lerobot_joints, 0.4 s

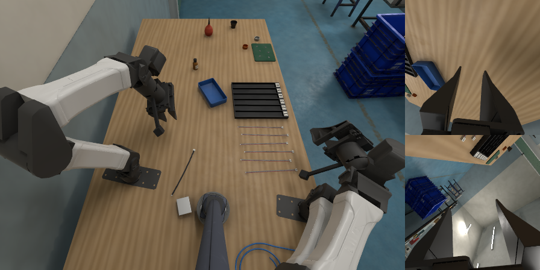R joints -31 -75 166 21 56 20, 275 -303 110, 94 9 -32, 10 85 51, 75. L joints 13 -22 130 52 82 29, 260 205 93, 29 -22 -93, -20 94 -29, 37. Camera -94 14 629, 50 10 -86, 20 -98 0
{"right_j1.pos": -30.5, "right_j2.pos": -75.0, "right_j3.pos": 166.2, "right_j4.pos": 21.4, "right_j5.pos": 56.5, "right_j6.pos": 19.9, "right_grip.pos": 100, "left_j1.pos": 13.4, "left_j2.pos": -22.4, "left_j3.pos": 130.2, "left_j4.pos": 52.4, "left_j5.pos": 81.5, "left_j6.pos": 29.1, "left_grip.pos": 50}

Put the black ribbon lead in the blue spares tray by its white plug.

{"right_j1.pos": -30.5, "right_j2.pos": -75.0, "right_j3.pos": 166.2, "right_j4.pos": 21.4, "right_j5.pos": 56.5, "right_j6.pos": 19.9, "right_grip.pos": 100, "left_j1.pos": 48.1, "left_j2.pos": -19.8, "left_j3.pos": 131.3, "left_j4.pos": 53.3, "left_j5.pos": 100.9, "left_j6.pos": 44.9, "left_grip.pos": 32}
